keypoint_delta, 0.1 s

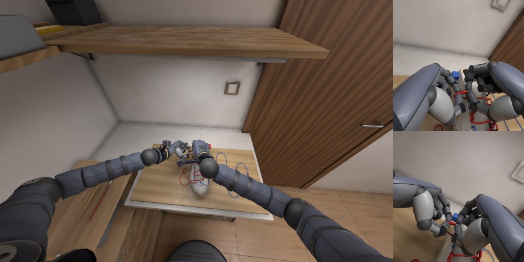R -17 558 417, -26 88 40, 2 -41 91, 0, tips 17 37 106, 19 52 108, 7 44 67, -10 42 59, -21 40 54. L -32 567 414, 81 59 -1, 1 -4 -100, 0, tips 17 -36 106, 19 -53 107, 7 -44 67, -10 -41 60, -22 -40 54. Base. Camera 1559, 0 70 71, 100 0 0

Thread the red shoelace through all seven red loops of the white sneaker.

R500500500t500497500i500502500m500500499r500500500l501500500 L500500500500500500500500500t500498499i500502499m500500500r500500500l500500500 B500500500
